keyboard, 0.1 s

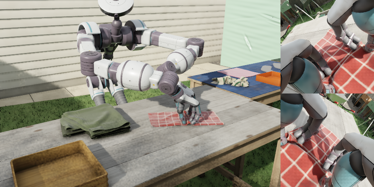R 236 563 1170, 1 100 -1, 97 -1 25, 20, tips 22 38 153, 30 78 154, 6 78 154. L 238 562 1298, -1 100 1, -95 -1 32, 26, tips 21 -35 153, 30 -81 154, 6 -81 155. Base. Camera 1383, -1 33 94, 100 2 0

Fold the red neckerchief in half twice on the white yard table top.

L> f2
